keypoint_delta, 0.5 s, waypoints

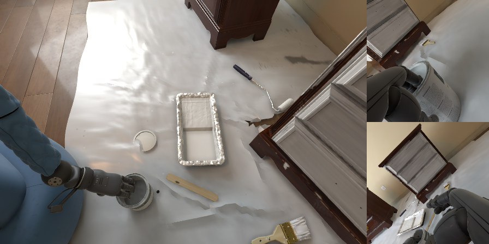R -329 391 -269, 1 20 98, 99 13 -4, 96, tips 17 -13 122, 29 106 123, 6 107 125, -18 107 121. L -203 681 99, 16 99 -1, -98 16 7, 27, tips 17 -28 122, 26 -70 124, 6 -73 124, -15 -73 121. Camera 761, 2 87 50, 100 -3 0

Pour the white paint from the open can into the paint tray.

R500500500500500500500500500 L500502500504500500495501501t499504501i500506501m500506501r500505500
